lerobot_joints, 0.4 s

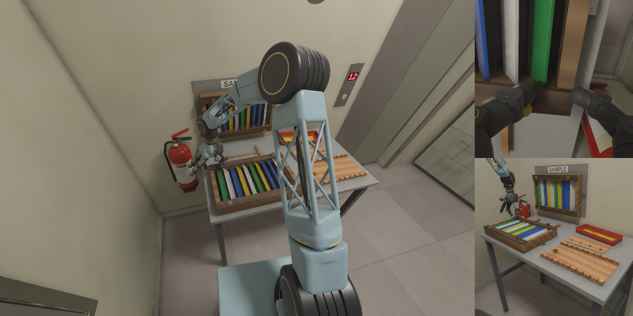R joints 0 37 27 102 -22 46 -63, 687 222 91, 0 0 -100, -17 99 0, 39, tips 0 -34 176, 30 125 157, 0 28 178, -30 124 157. Torso joints 487. Base. Camera 20 191 796, 71 -10 -70, -15 -99 0
{"j1.pos": 0.5, "j2.pos": 36.9, "j3.pos": 26.8, "j4.pos": 102.1, "j5.pos": -21.8, "j6.pos": 46.0, "j7.pos": -62.7, "grip.pos": 26, "thumb_x.pos": 0.0, "thumb_y.pos": -33.9, "thumb_z.pos": 176.2, "index_x.pos": 30.3, "index_y.pos": 124.6, "index_z.pos": 157.1, "middle_x.pos": 0.0, "middle_y.pos": 28.5, "middle_z.pos": 177.9, "ring_x.pos": -30.3, "ring_y.pos": 124.4, "ring_z.pos": 157.3, "t1.pos": 487.5, "forward.pos": 0.0, "left.pos": 0.0, "turn_left.pos": 0.0}

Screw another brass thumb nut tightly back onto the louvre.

{"j1.pos": 0.1, "j2.pos": 40.6, "j3.pos": 27.6, "j4.pos": 95.5, "j5.pos": -22.9, "j6.pos": 49.5, "j7.pos": -63.0, "grip.pos": 22, "thumb_x.pos": 0.0, "thumb_y.pos": -28.5, "thumb_z.pos": 175.7, "index_x.pos": 30.3, "index_y.pos": 125.4, "index_z.pos": 156.8, "middle_x.pos": 0.0, "middle_y.pos": 28.4, "middle_z.pos": 178.0, "ring_x.pos": -30.3, "ring_y.pos": 123.9, "ring_z.pos": 158.0, "t1.pos": 487.0, "forward.pos": 0.0, "left.pos": 0.0, "turn_left.pos": 0.0}
